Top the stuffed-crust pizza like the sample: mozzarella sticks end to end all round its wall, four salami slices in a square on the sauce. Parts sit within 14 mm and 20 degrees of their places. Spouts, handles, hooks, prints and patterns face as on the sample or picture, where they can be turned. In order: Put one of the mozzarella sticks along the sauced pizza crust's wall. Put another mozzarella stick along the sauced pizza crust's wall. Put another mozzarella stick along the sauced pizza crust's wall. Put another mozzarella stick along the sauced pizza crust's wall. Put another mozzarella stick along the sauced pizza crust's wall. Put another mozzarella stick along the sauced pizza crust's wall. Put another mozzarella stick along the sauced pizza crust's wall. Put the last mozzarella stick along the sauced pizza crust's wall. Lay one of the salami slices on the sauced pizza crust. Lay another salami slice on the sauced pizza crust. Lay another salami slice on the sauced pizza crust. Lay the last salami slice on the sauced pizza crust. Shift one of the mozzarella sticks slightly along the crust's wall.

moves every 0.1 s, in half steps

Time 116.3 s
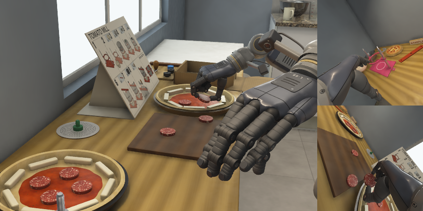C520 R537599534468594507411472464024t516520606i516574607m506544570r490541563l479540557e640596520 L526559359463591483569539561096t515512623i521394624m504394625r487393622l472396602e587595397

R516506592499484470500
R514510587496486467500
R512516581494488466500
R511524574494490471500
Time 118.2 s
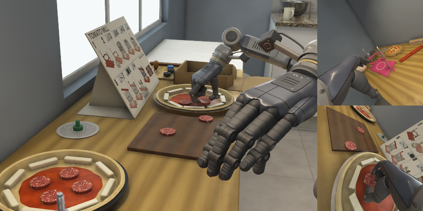C520 R541613560500600499412499453024t516520606i516574607m506544570r490541563l479540557e629582543 L526559359463591483569539561096t515512623i521394624m504394625r487393622l472396602e587595397

R503510499
hold
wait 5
R503496499
hold
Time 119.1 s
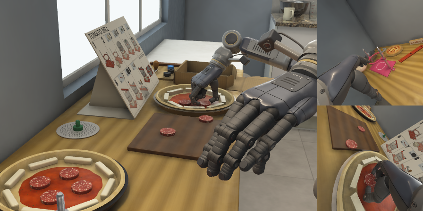C520 R541614560500600500412500453024t516520606i516574607m506544570r490541563l479540557e629582542 L526559359463591483569539561096t515512623i521394624m504394625r487393622l472396602e587595397

hold
hold
R500496500i500499500
Rt500498501i500502501m500500502r500500501l500499501
R501496498t499495502i499504501m500500504r500500502l500499503
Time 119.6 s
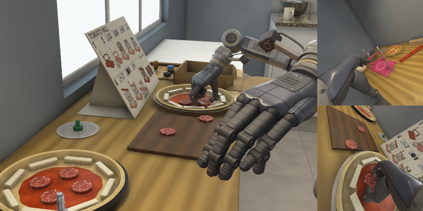C520 R541614560500600500412499453024t516520606i516575608m506544570r490541563l479540557e629582542 L526559359463591483569539561096t515512623i521394624m504394625r487393622l472396602e587595397

Rt499495502i499505501
R503498499r500500502
Rt500498501
R503496499
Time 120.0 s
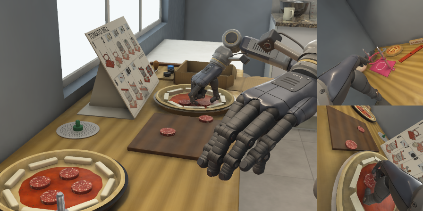C520 R541613560500600500412500453032t515515608i516579609m506544574r490541566l478539560e629582542 L526559359463591483569539561096t515512623i521394624m504394625r487393622l472396602e587595397

R501476498
R500454496501502503500
R492440476503504512500
R482440454507506523500
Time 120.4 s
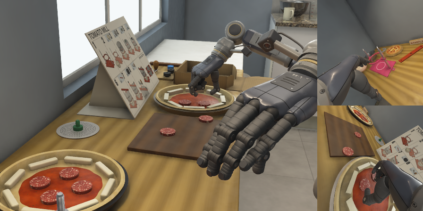C520 R540603557493600502411495454033t516514609i516579609m506544574r490541566l478539560e629582542 L526559359463591482569539561096t515512623i521394624m504394625r487393622l472396602e587595397

R477458438508506530500
R471478431507508532500
R468492424504510533500e526538446
R466498419503510530500
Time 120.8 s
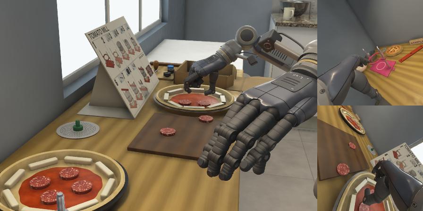C520 R532599541470595507412475460033t516514609i516579609m506544574r490541566l478539560e634590532 L526559359463591483569539561096t515512623i521394624m504394625r487393622l472396602e587595397

R461500415502510523500
R457500410498512513500
R454500411494512499500
R453500413491512487500
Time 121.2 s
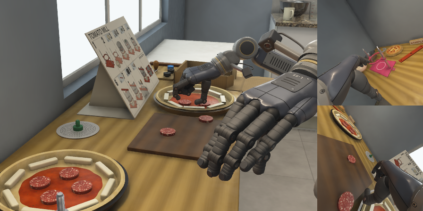C520 R522599522466594508410470468033t516514609i516579609m506544574r490541566l478539560e632593525 L526559359463591483569539561096t515512623i521394624m504394625r487393622l472396602e587595397

R454502420490512475500
R458506426490510471500
R461512430490508471500
R463518433490508471500
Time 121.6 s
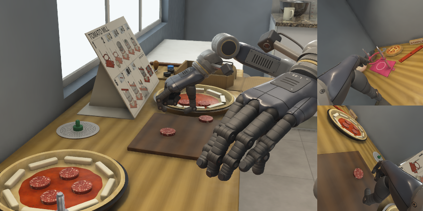C520 R513602506488599502403489476033t516514609i516579609m506544574r490541566l478539560e616586526 L526560359463591483569539561096t515512623i521394624m504394625r487393622l472396602e587595397

R469522445493506477500
R478520458496504485500
R491512478497502492500
hold
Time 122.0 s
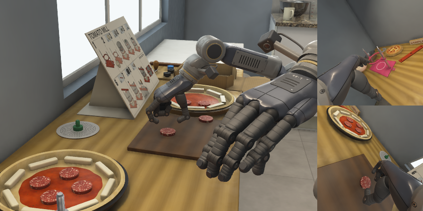C520 R509605498499600500402499479033t516514609i516579609m506544574r490541566l478539560e606580523 L526560358463591483569539561096t515512623i521394624m504394625r487393622l472396602e587595397

hold
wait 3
R502500501
hold
hold
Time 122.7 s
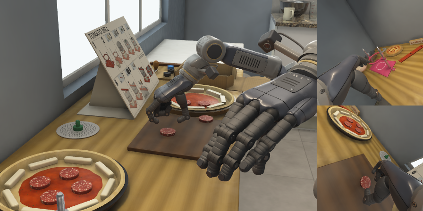C520 R509606498499600500402499479033t516514609i516579609m506544574r490541566l478539560e606580523 L526560359463591483569539561096t515512623i521394624m504394625r487393622l472396602e587595397

hold
R502518501
R502534501
R504536502
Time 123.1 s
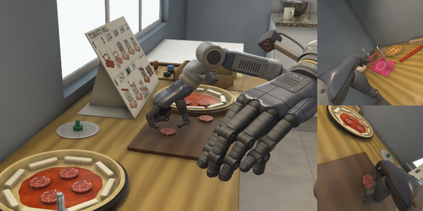C520 R509610498499600500402499479033t516514609i516579609m506544574r490541566l478539560e607581523 L526560358463591483569539561096t515512623i521394624m504394625r487393622l472396602e587595397

R502528501
R502518501
R503510499
hold
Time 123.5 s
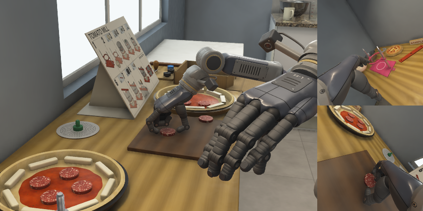C520 R509613498498600500402498479032t515514608i516579609m506544574r490541566l478539560e608582522 L526559358463591483569539561096t515512623i521394624m504394625r487393622l472396602e587595397

hold
R502508501
hold
Rt501503499i501496499
Rt502511499i502489499
Rt500502500i500498500m500500499r500500499l501500499
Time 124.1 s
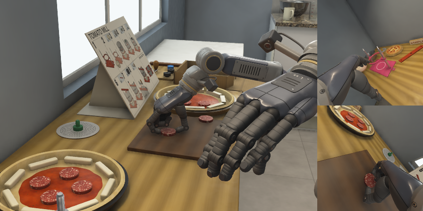C520 R509614498499600500402499479025t516519607i517573608m506544574r490541566l478539560e608582522 L526560359463591483569539561096t515512623i521394624m504394625r487393622l472396602e587595397

Rt500503499i500499499m500500498r500500498l501500498
Rt500502499i500500499m500500497
Rr500500498l500501498
Ri500498500
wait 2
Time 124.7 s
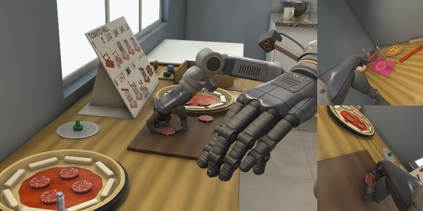C520 R509614498498600500402498479024t516520606i516574607m506544571r490541563l479540557e608583522 L526559358463591483569539561096t515512623i521394624m504394625r487393622l472396602e587595397

hold
R504500500
R504492500
R502480501m500500499
R501460503e489488513
R505446509500500504500e492488516
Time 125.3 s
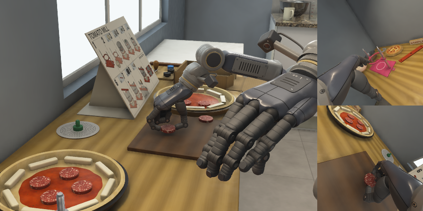C520 R509611498499600500402499479024t516520606i516574607m506544570r490541563l479540557e607581523 L526560359463591483569539561096t515512623i521394624m504394625r487393622l472396602e587595397

R513442537505502513500
R522448569507506523500
R529466587508508530500
R530486594509510533500
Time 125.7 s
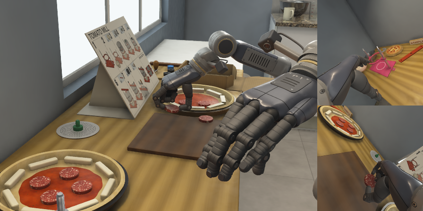C520 R512599511483598504403484482024t516520606i516574607m506544570r490541563l479540557e616585526 L526560358463591483569539561096t515512623i521394624m504394625r487393622l472396602e587595397

R530496599507510532500
R529500601506510529500
R526502602504512520500
R526502603498512508500
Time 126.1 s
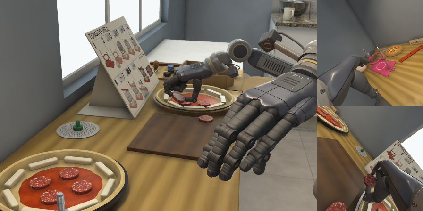C520 R517599533464593511407465489024t516520606i516574607m506544570r490541563l479540557e630592525 L526559359463591483569539561096t515512623i521394624m504394625r487393622l472396602e587595397

R525500605494512495500
R523500604493512483500e486472551
R519500603490510475500
R518506600488510470500
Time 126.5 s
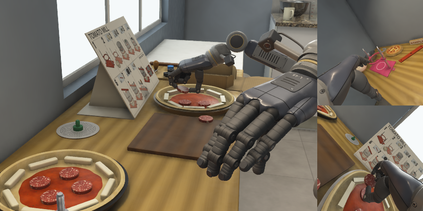C520 R522600556474596508403474499024t516520606i516574607m506544570r490541563l479540557e628587534 L526559359463591483569539561096t515512623i521394624m504394625r487393622l472396602e587595397

R517516595489508468500
R517524588491508469500
R515526570492506476500
R512526548494504484500
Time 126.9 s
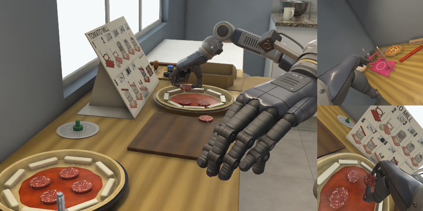C520 R526605575496600500400496506024t516520606i516574607m506544570r490541563l479540557e621577544 L526559359463591483569539561096t515512623i521394624m504394625r487393622l472396602e587595397

R507516523
hold
R500496500503500499500
hold
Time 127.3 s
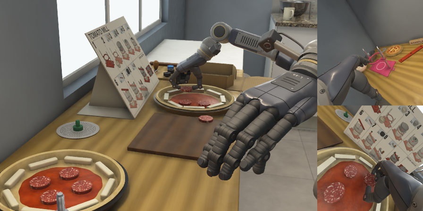C520 R527607578500600500400500507024t516520606i516574607m506544570r490541563l479540557e620575546 L526559359463591483569539561096t515512623i521394624m504394625r487393622l472396602e587595397

hold
hold
hold
R502500496
hold
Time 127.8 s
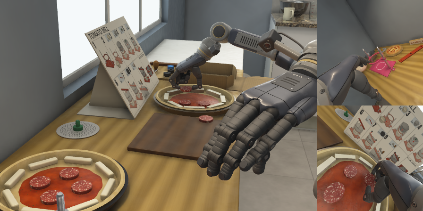C520 R527607578500600500400500507024t516520606i516574607m506544570r490541563l479540557e620575545 L526559359463591483569539561096t515512623i521394624m504394625r487393622l472396602e587595397

hold
hold
R501516498
R503532499
R503532499
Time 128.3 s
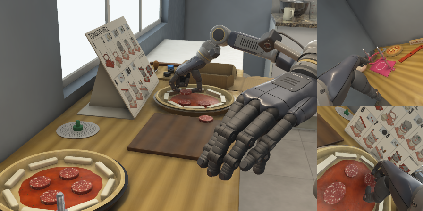C520 R527611578500600500400500507024t516520606i516574607m506544570r490541563l479540557e620576545 L526559359463591483569539561096t515512623i521394624m504394625r487393622l472396602e587595397

R501522498
hold
R503502499
hold
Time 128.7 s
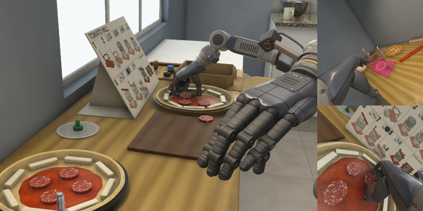C520 R527614578500600500400500506024t516520606i516574607m506544570r490541563l479540557e620577544 L526559359463591483569539561096t515512623i521394624m504394625r487393622l472396602e587595397

hold
R501496498
R501494498t500499501i500500501m500500501
Rt500496502i500503501m500500503r500500502l500500501
